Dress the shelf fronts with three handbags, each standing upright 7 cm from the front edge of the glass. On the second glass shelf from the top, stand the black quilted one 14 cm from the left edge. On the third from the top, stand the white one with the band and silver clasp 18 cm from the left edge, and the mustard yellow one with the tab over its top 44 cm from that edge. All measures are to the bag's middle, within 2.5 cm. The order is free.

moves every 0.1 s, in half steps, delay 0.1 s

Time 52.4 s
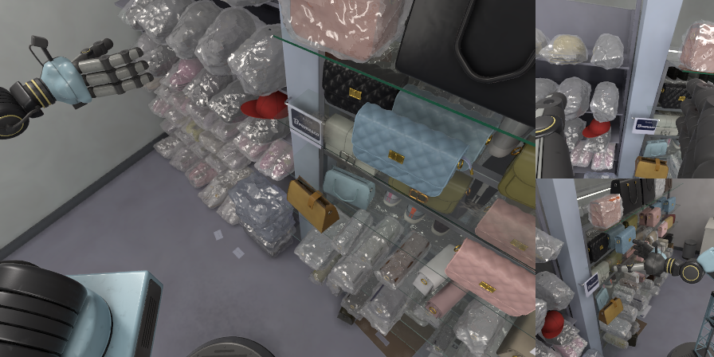C553 R403606425572506569569493428152t500408676i530590678m500590678r470590678e317524299

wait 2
R502500499
R504502499
R506502500
R507502502
R509504502498502499500e505498509
R511506501e506498513
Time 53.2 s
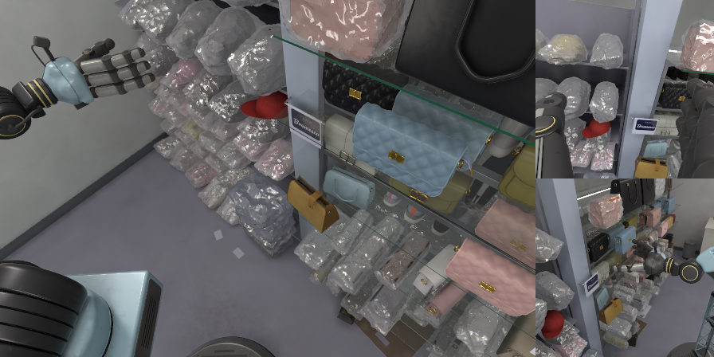C553 R404606425572506569569493428152t500408676i530590678m500590678r470590678e317524300

R513506501e506498513
R513508501499502498500e504500514
R515508500498502499500e507500517
R517508502498502499500e507498519
R519508501498502499500e507498519
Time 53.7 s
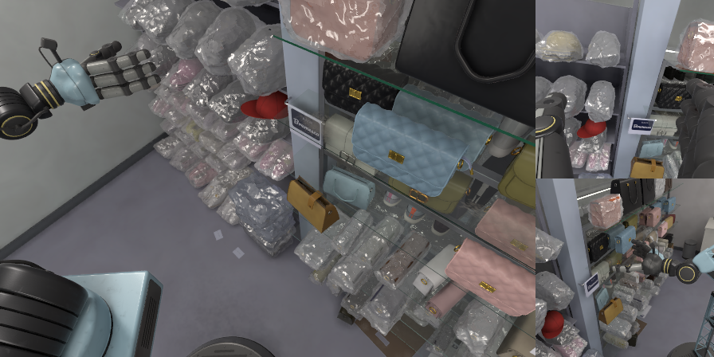C553 R407608425574506567567491427152t500408676i530590678m500590678r470590678e318524303

R521512501498502499500e508500523
R521512502498502499500e511500524
R521512502497502497500e511500524
R523512502497502497500e513500525
R525514501496502499500e514498527
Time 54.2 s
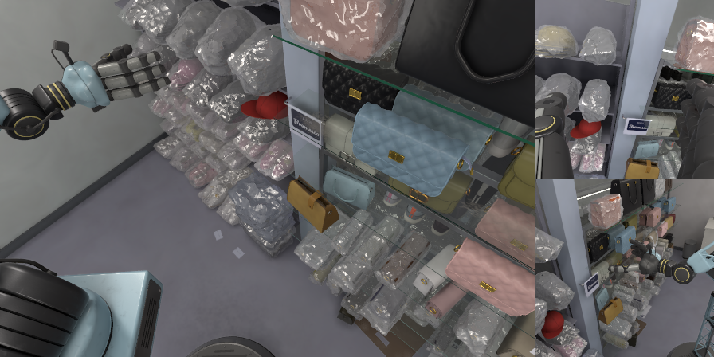C553 R412611426575506566566487426152t500408676i530590678m500590678r470590678e320524309

R529514500496504499500e514498529
R529516500e517498531
R529516500497502497500e519500530
R531516500495502497500e519498532
R531518500496504499500e520498534
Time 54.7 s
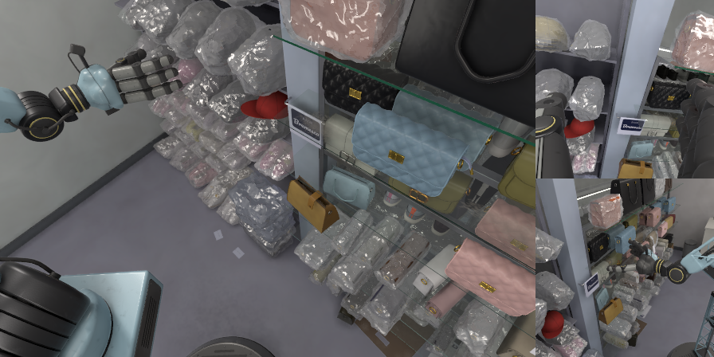C553 R419615426577507564564484425152t500408676i530590678m500590678r470590678e324524316

R532518502496504499500e522498534
R534518501e523500533
R535518499496502499500e526498534
R536520496496504499500e528496536
R535520499496504499500e528498536
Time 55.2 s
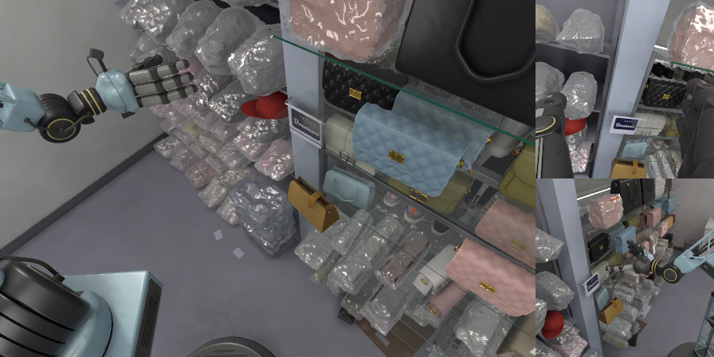C553 R428620426579508561561480424152t500408676i530590678m500590678r470590678e329524325

R535520499496502499500e530498535
R534520497496502499500e532496535
R538520494496502499500e534498534
R538520496496502499500e536498534
R536522496496502501500e538498533
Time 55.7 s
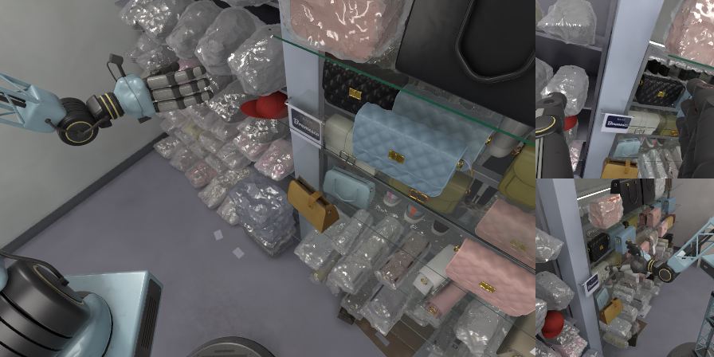C553 R437625426580509559559477423152t500408676i530590678m500590678r470590678e336524335

R538522496496504501500e540496533
R538522494496502501500e540496533
R538520494496502501500e542496532
R538520494496502501500e543496530
R535520492496502501500e545498529
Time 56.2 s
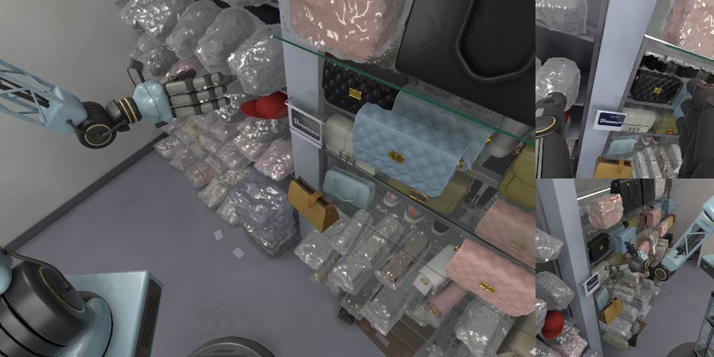C553 R446631424582511557557474422152t500408676i530590678m500590678r470590678e346523344

R535520492e547496527
R537520492499502502500e547496527
R537520492497502503500e548498524
R535520492e548496524
R535520491499502502500e550496524
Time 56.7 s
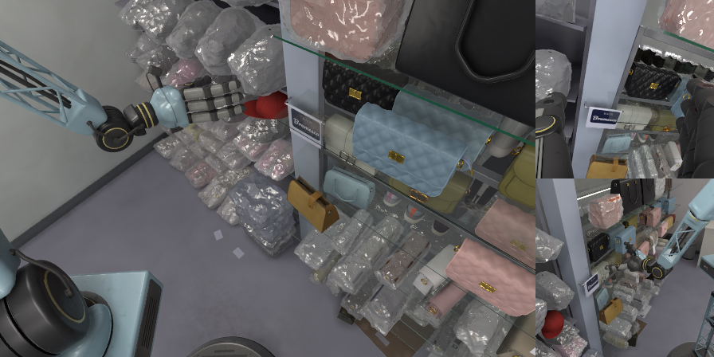C553 R455636423582513555556473422152t500408676i530590678m500590678r470590678e357523351

R535518491499502502500e551496521
R533516491499502504500e552496517
R532516489e552496515
R532516489e552496515
R533514491501500504500e554498514
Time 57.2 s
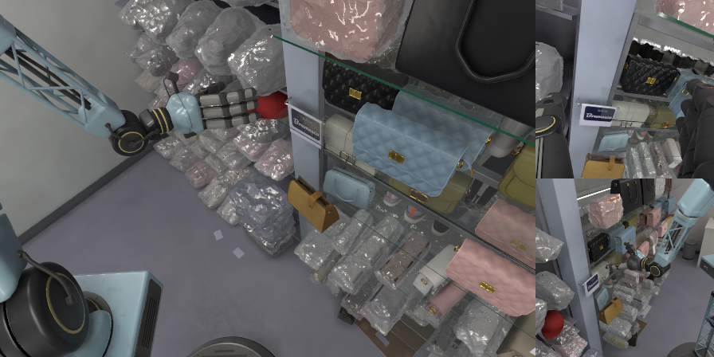C553 R464641420583516554556474421152t500408676i530590678m500590678r470590678e370522357

R531514492e553496513
R528512490501500504500e552496509
R528512490501502504500e552496507
R529510492501502504500e551496505
R529510492501500504500e551496505
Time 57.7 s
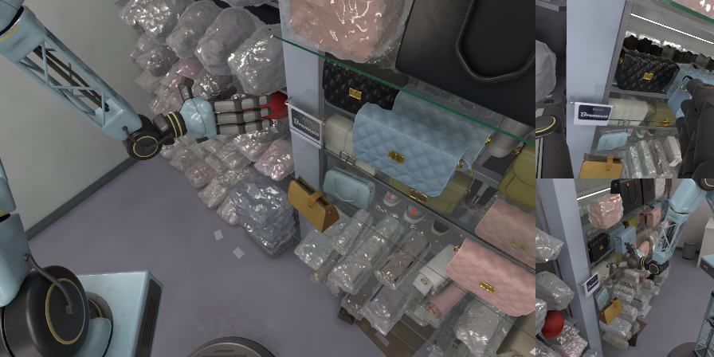C553 R471644418583518553556476420152t500408676i530590678m500590678r470590678e383522360

R528510490503500503500e551496503
R526508489503500503500e551496503
R524508489503500503500e550496501
R525506491503500503500e549496499
R525506491503500503500e548498495
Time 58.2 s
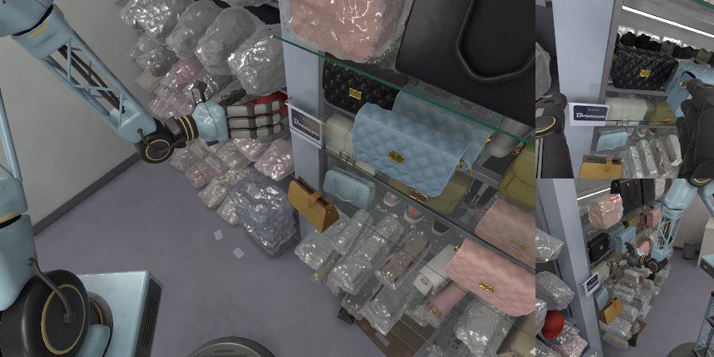C553 R478647416583519553556480420152t500408676i530590678m500590678r470590678e396521361

R525504491503500503500e546496494
R522504490504500505500e544496494
R522502490505500505500e544496494
R520502490505500503500e544498492
R521500492505502503500e541498491
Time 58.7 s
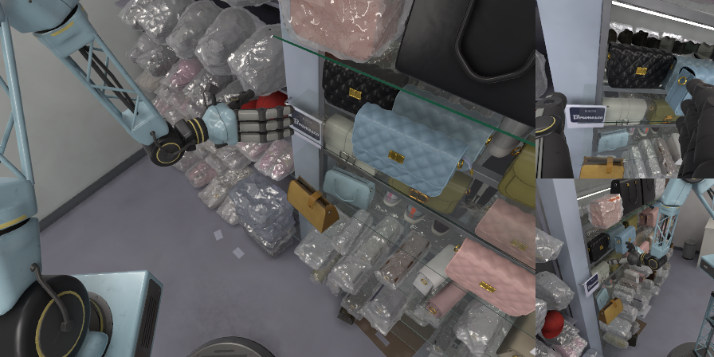C553 R484648414582520553556485419152t500408676i530590678m500590678r470590678e407520360

R521500492505502503500e539498491
R519498493505500503500e539498491
R519500493e537498490
R517498493505500503500e534498489
R517498493505500503500e532498489
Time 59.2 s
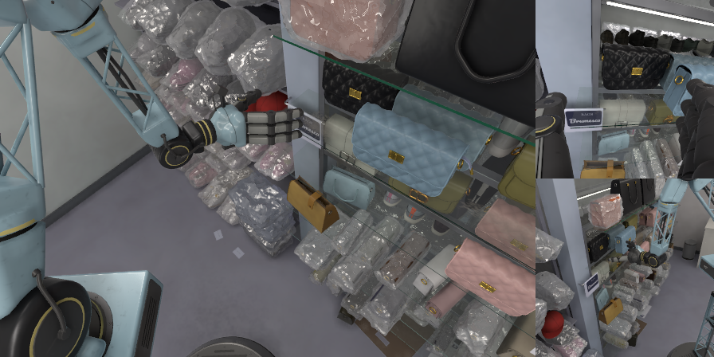C553 R489648412582520553556488418152t500408676i530590678m500590678r470590678e417520358

R514496492505500503500e532498487
R516496491504500501500e530498490
R515496494504500501500e528500490
R515496494504500501500e526500489
R513496494504500501500e524498489
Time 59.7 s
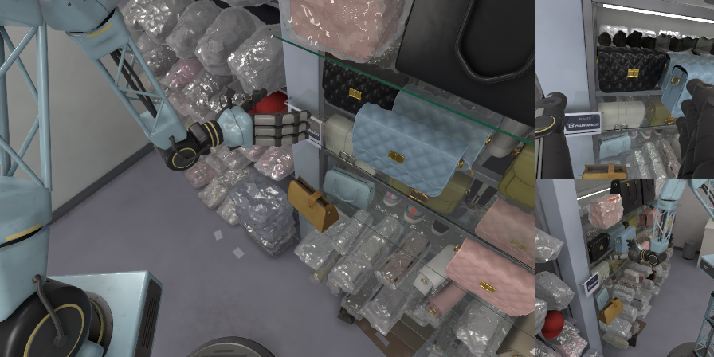C553 R492647411582519554556493417152t500408676i530590678m500590678r470590678e425519356

R511496495504500501500e522498490
R511496495504500501500e522498490
R509496495504500501500e520498490
R511496495e518498491
R509496495502500501500e516498491
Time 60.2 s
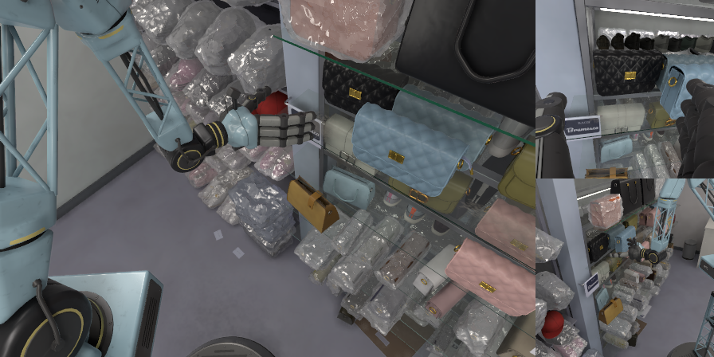C553 R495646409582518554556497417152t500408676i530590678m500590678r470590678e431519353

R508496498502500501500e514498492
R506496498504500501500e512498492
R507498496e511500495
R505498496e509500495
R503496497e509498495
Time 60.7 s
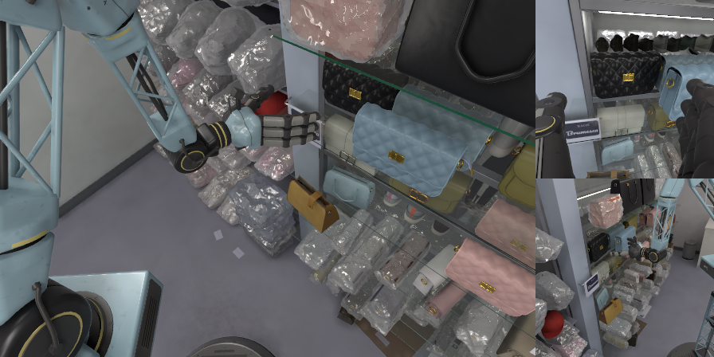C553 R497645409582518555556499417152t500408676i530590678m500590678r470590678e434519351

R502498499502500501500e507500496
R504498499e505500496
Re501500498
hold
hold
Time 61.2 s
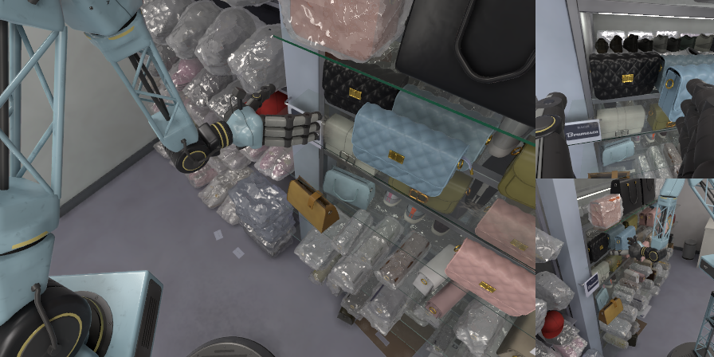C553 R498645408582518555556500417152t500408676i530590678m500590678r470590678e436518350

R509514516498508501500t500501500i500499500m500499500r500499500
R523532537499514502500t500505500i500495500m500495500r500495500
R536550563499522504500t500508500i500492500m500492500r500492500
R545560575497528505500t500510500i500491500m500491500r500491500
R548564578498532507500t500510499i500490499m500490499r500490499
R543562575498530507500t500509499i500490499m500490499r500490499
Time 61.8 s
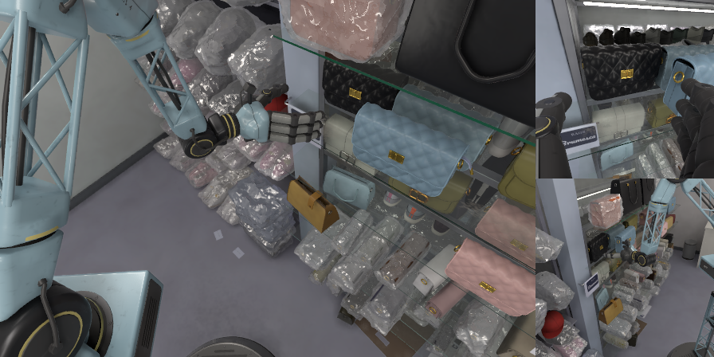C553 R505654419588520543543500410143t500416677i530582679m500582679r470582679e437527360

R536552563498524507500t500507500i500490500m500490500r500490500
R527538545497518505500t500506500i500490500m500490500r500490500
R515518523t500506500i500489500m500489500r500489500
Rt500507500i500495500m500495500r500495500
Rt500508499i500496500m500496500r500496500
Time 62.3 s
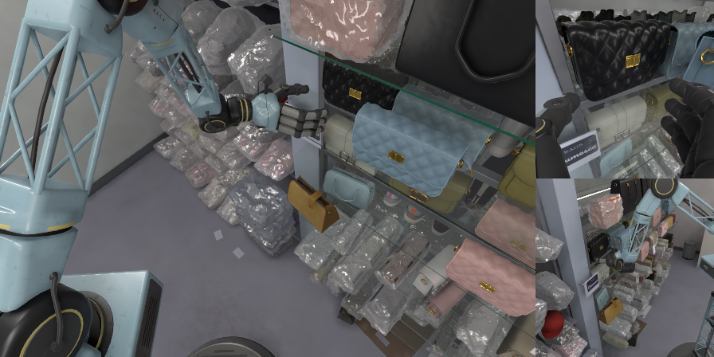C553 R513665432594524524525500403115t500427676i530565678m500565678r470565678e440541372

Rt500501500
Rt500509501i500492500m500492500r500492500
Rt500500499i500499500m500499500r500499500
R501500502t500503499
R509500512500504500500t500501499
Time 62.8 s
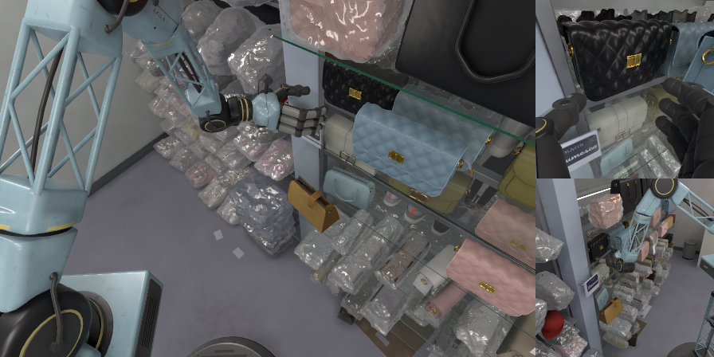C553 R513665432594524525526500403100t500435677i530558678m500558678r470558678e440541372

R519502526500508500500t500502500
R526502534500510500500
R526502534500510500500
R527500530500510500500
R525502524500510500500
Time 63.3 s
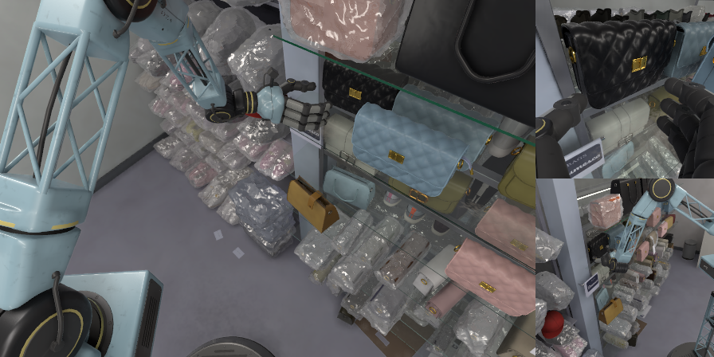C553 R517666438595524519519500402101t500436676i530560678m500560678r470560678e441545374

R522502506
R515500486500504500500
R508498469
R503498466
R503500464
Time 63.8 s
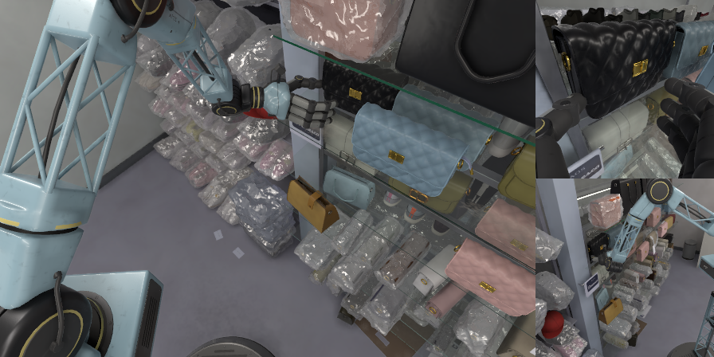C553 R522666439596524514514499401102t500435676i530560678m500560678r470560678e442547375

R499500465t500503500
R494498464
R492500465500502500500t500507501
R494500464t500508501e508490490
R498500463t500509501
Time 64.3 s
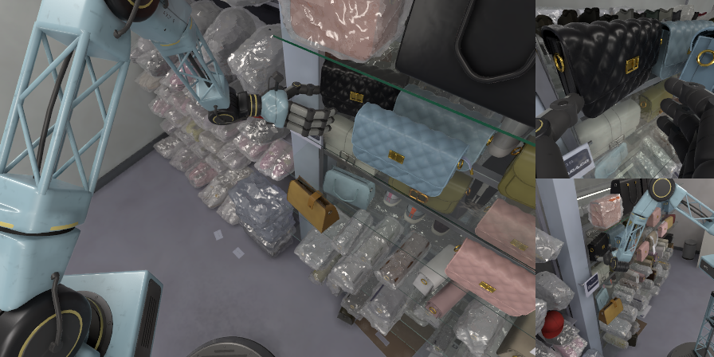C553 R520666431596524515515500401105t500432675i530560678m500560678r470560678e442544373

R502502460t500510501
R502502460t500510501
R502500462t500509501
R503500466t500510501
R506500476
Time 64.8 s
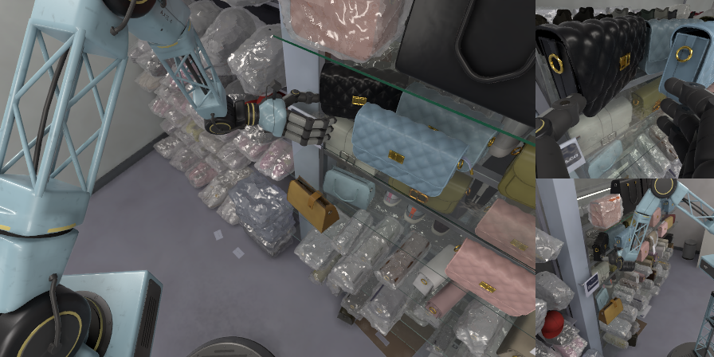C553 R518666423596524515515500401102t500435676i530560678m500560678r470560678e443541371

hold
hold
hold
Rt500504500
Rt500503500
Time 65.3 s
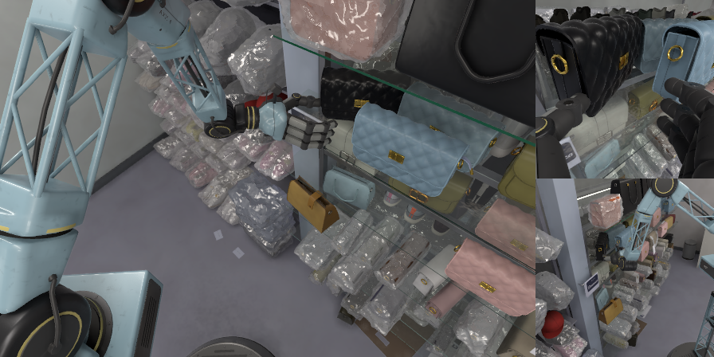C553 R519666420596524515515500401097t500440676i530560678m500560678r470560678e443540370

Rt500502500
Rt500501500
Rt500501500
Rt500499500
R498500501500504500500
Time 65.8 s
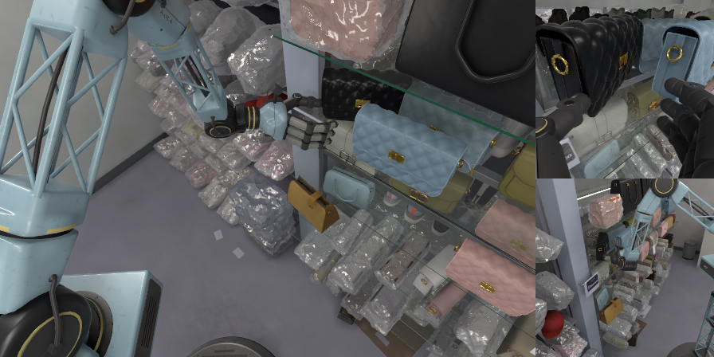C553 R519666420596524514515500401097t500440676i530560678m500560678r470560678e443540370

R490498503500510500500t500498500
R485496504500514500500
R483496505500516500500t500498500
R485496506500516500500t500498500
R486496510500516500500
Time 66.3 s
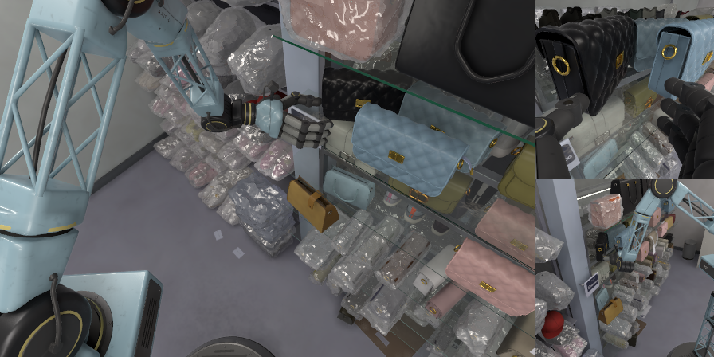C553 R517665420597524506506500400099t500439676i530560678m500560678r470561678e441541372

R494496524500512500500
R504496538
R512494544500502500500
R516494545
R516494545
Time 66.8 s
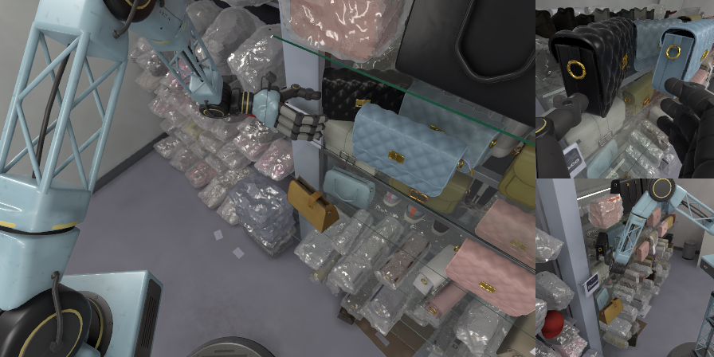C553 R516664427597524498498499400100t500437676i530561678m500561678r470561678e440545375

R515494548
R520492542
R530494533
R540496518
R547496504
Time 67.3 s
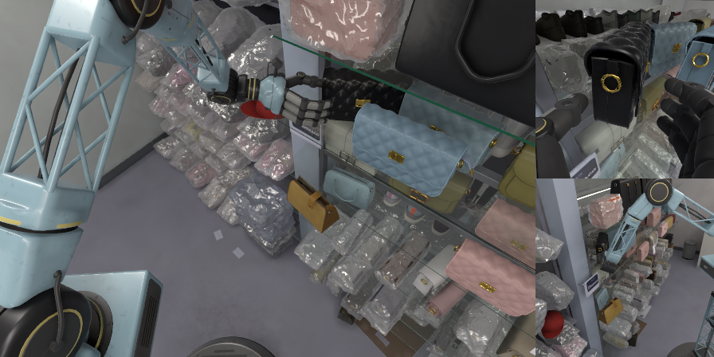C553 R521663438597524497497499400100t500437676i530561678m500561678r470561678e441549377

R548496495
R547496491
R545496492
R544496492
R529498494
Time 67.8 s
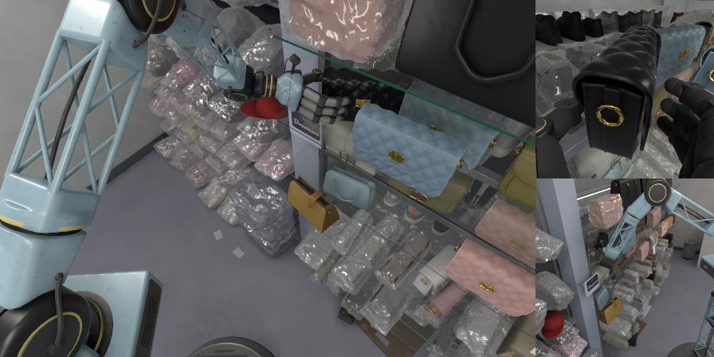C553 R533662438597524498498499400100t500437676i530561678m500561678r470561678e446550376

R514498496
hold
hold
Rt500501500i500499500m500499500r500499500
R500500500t500504500i500496500m500496500r500496500
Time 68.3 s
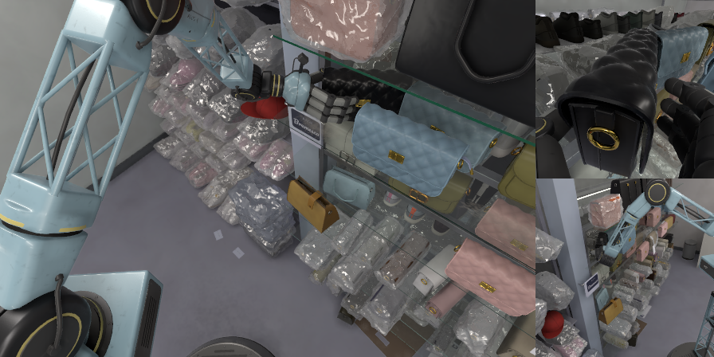C553 R537662437597524498498500400100t500437676i530560678m500560678r470560678e448550375

Rt500505500i500495500m500495500r500495500
Ri500495500m500495500r500495500
Ri500495500m500495500r500495500
Rt500502500i500495500m500495500r500495500
Rt500502500i500495500m500495500r500495500
Rt500503500i500495500m500495500r500495500
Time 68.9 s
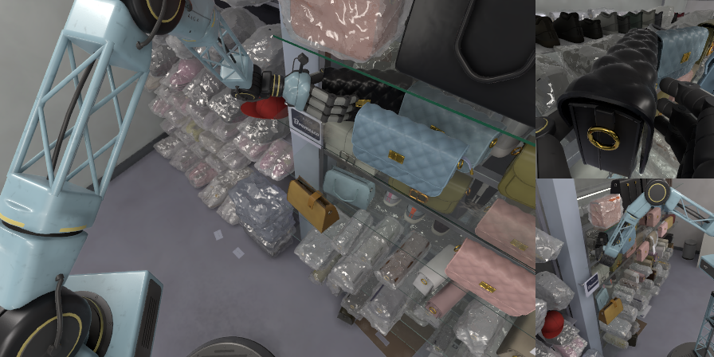C553 R537662437597524498498500400088t500442676i530553678m500553678r470553678e448550375

Rt500503500i500495500m500495500r500495500
Rt500504500i500495500m500495500r500495500
Rt500505500i500495500m500495500r500495500
Rt500505500i500495500m500495500r500495500
Rt500505500i500495500m500500501r500495500
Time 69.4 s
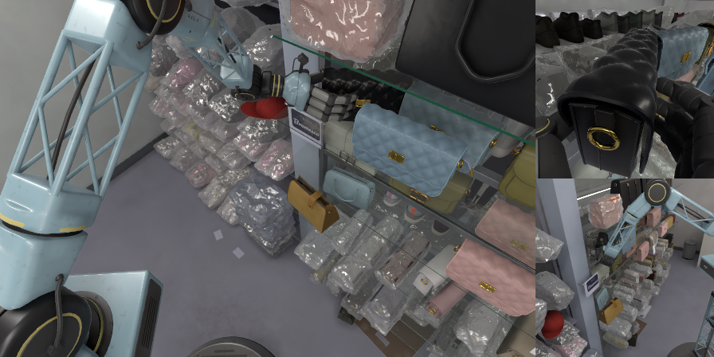C553 R537662437597524498498500400077t500446676i530546678m500547678r470546678e448550375

Rt500505500i500495500m500502500r500495500
Rt500500499i500495500r500495500
Rt500499500i500495500r500499500
Rt500502500i500499500m500499500
Rt500513498i500496499m500493499r500495499
Rt500523496i500492498m500488498r500490498
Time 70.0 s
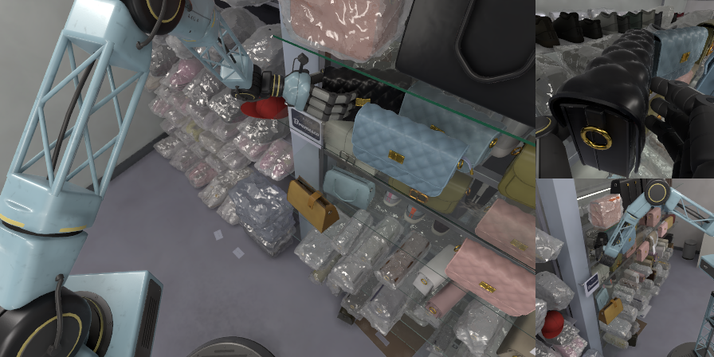C553 R537662437597524498498500400074t500449676i530540678m500547678r470541678e448550375

Rt500526495i500488497m500487498r500487497
Rt500523496i500486498m500490499r500486498
Rt500524495i500484497m500488498r500483497
hold
Ri500484497
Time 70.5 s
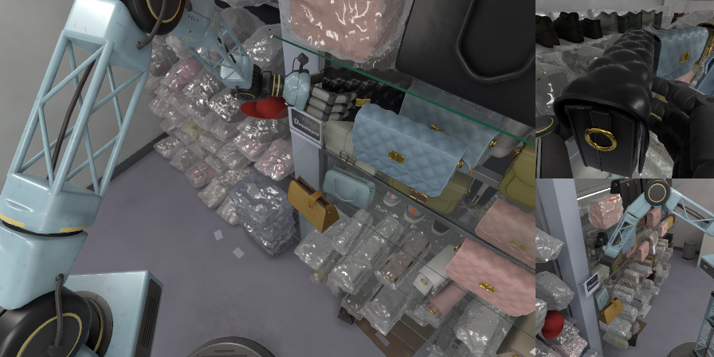C553 R537662437597524498498499400064t500455675i530540678m500542678r470541678e448550375

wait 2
R498494499501500496500
R496486499500500492500
R484480502498502492500
R469480502498506492500
R456484508498514492500
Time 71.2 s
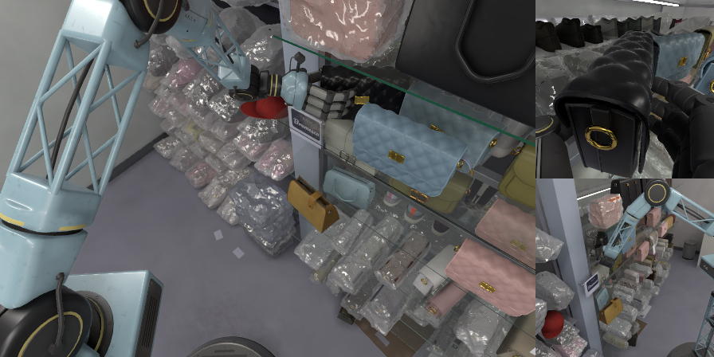C553 R535660438598521497497499400064t500455675i530540678m500541678r470541678e446550376

R450490516498520494500
R452496523499526496500
R457500524499528498500
R461498523499530498500
R461498523499528498500
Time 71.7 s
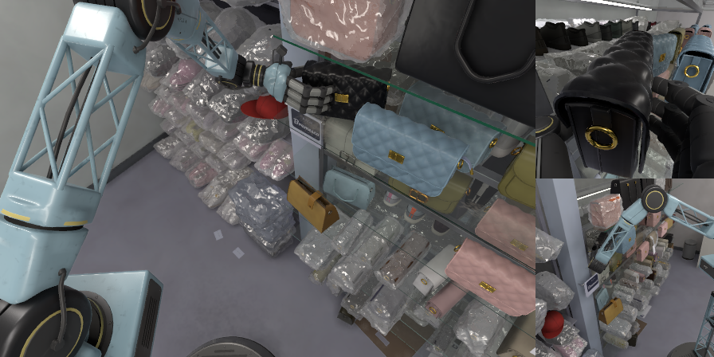C553 R523658441596518478478498403064t500455675i530540678m500542678r470541678e441556382

R462498519499528498500
R464498514499528498500
R469500500499528498500
R472502489499528498500
R477502483499524498500
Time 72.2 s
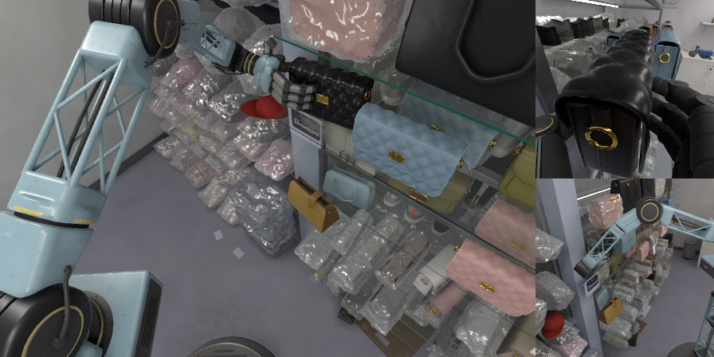C553 R514658444587518454454498411064t500455675i530540678m500542678r470541678e438568388

R482506486500518500500
R489512491502510501500
R494518493503504503500
R497514497
R499506498500500500500
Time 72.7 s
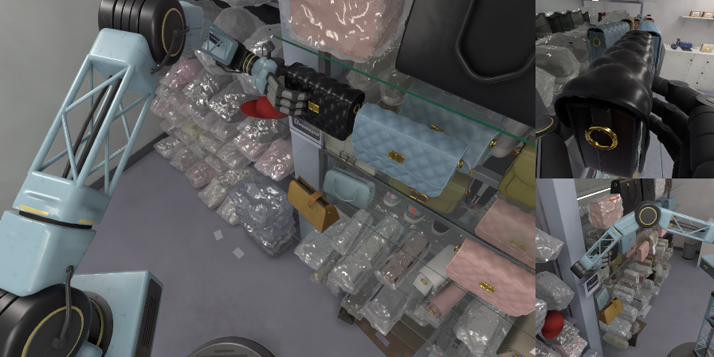C553 R511662441581521445444499417064t500455675i530540678m500542678r470541678e439573390

hold
R500500500
R500502500t500521496i500485497m500489498r500484497
R498502501t500510499i500493499m500495499r500493499
Rt500499500i500501500m500501500r500500501
R497502503r500501500
R497502503
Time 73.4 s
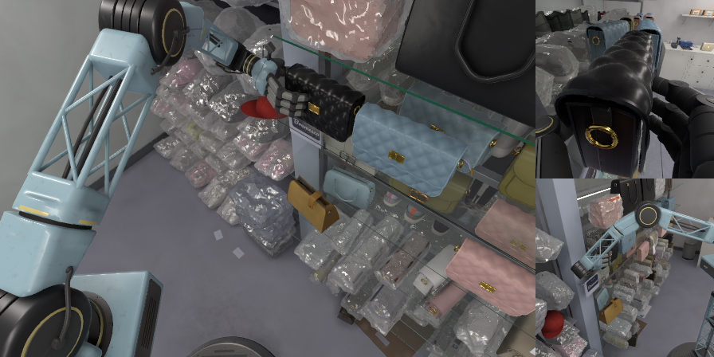C553 R511662440581521445444499417066t500454675i530541679m500542678r470542678e439573390

R497502503t500499500i500501500m500501500r500501500
R497500503i500502500m500502500r500502500
R497500503t500495500i500506500m500506500r500506500
R496500501t500490500i500510499m500509500r500509499
R496500501t500489500i500512499m500511500r500511499
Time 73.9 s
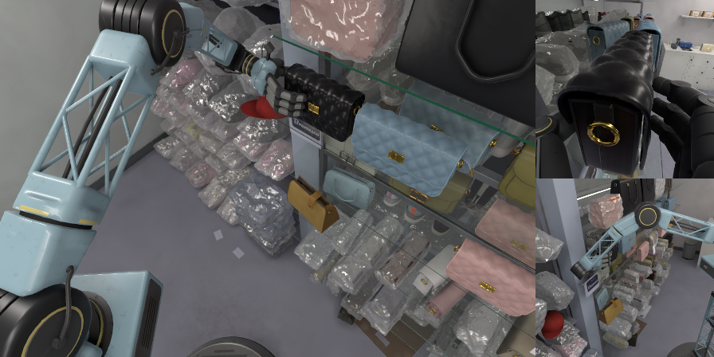C553 R510662441581521445444499417071t500451675i530544679m500545678r470545678e439574390

Rt500488500i500512500m500511500r500511500
R499498502t500489500i500512500m500511500r500511500
R499500502t500488500i500511500m500511500r500511500
R491500506500498500500t500488500i500511500m500511500r500511500
R483500515502494501500t500487500i500511500m500511500r500511500
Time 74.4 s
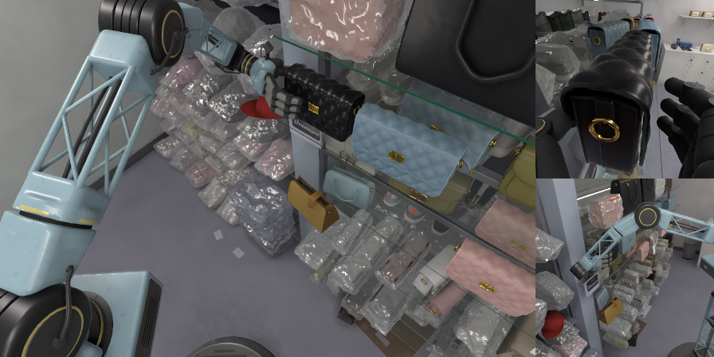C553 R509662442581520445444499417104t500435676i530562678m500562678r470562678e439574391

R475498523502490501500t500488500i500511500m500511500r500511500
R475498523502490501500t500487500i500511500m500511500r500511500
R475500521500488500500t500487500i500511500m500511500r500511500
R477500521500488500500t500489500i500510500m500511500r500511500
R473500522500486500500t500492501i500510500m500510500r500510500
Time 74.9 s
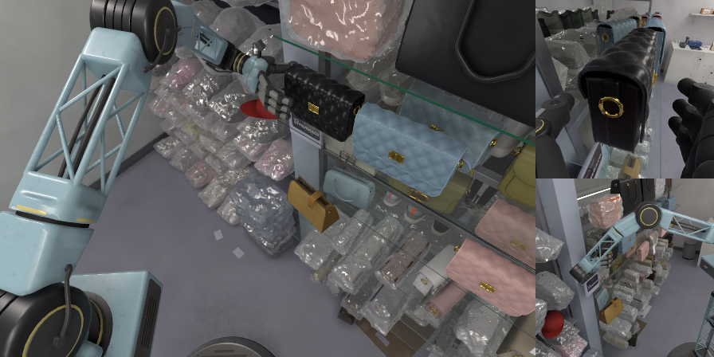C553 R504662447585522452450500413141t500416676i530580678m500580678r470580678e435573391

R466498522501482502500t500495500
R462498521501478502500
R462498519502478499500
R461500517502478499500
R461500517500478500500
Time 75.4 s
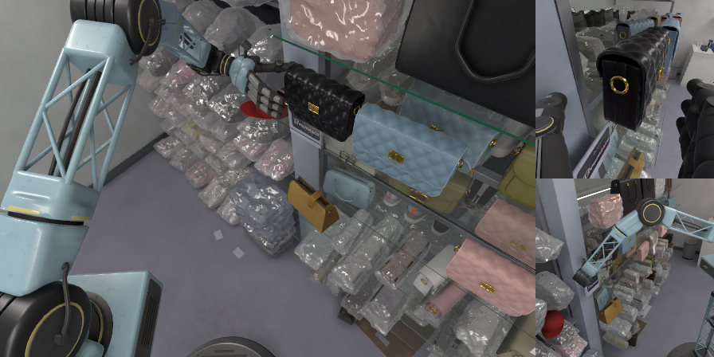C553 R496662452591522466465500406152t500408676i530591678m500590678r470590678e429567391

R457500503500476500500
R451500486500474500500
R438498463500470500500e478438473
R429500445499468498500
R425500431499466498500
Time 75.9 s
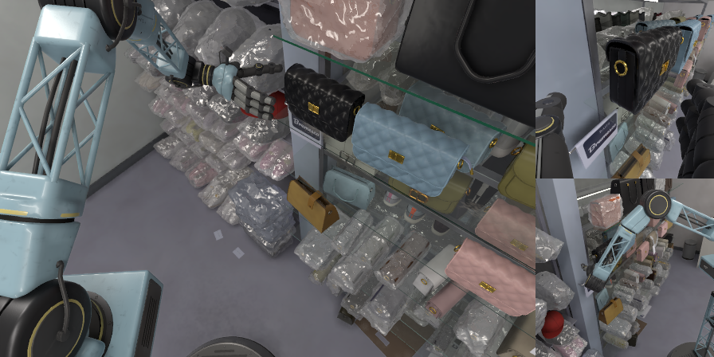C553 R484662451597522488487500401152t500407676i530590678m500590678r470590678e423556387

R423500430500466500500
R425500431500468500500
R428500433499470498500
R441502443499474498500
R455502458500482500500
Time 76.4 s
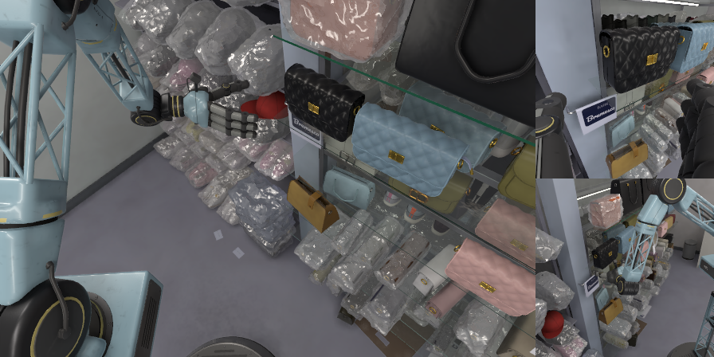C553 R465662434596521518518500402152t500407676i530590678m500590678r470590678e414541378

R475500478500490500500
hold
hold
hold
hold
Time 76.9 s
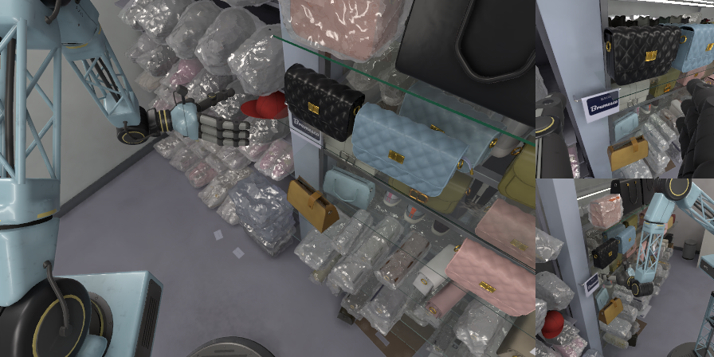C553 R459662428594521527527500404152t500407676i530590678m500590678r470590678e411538376

R499500498
R499508498e504508499
R500518500e506518498
R502528499e504528499
R502536499e500536500
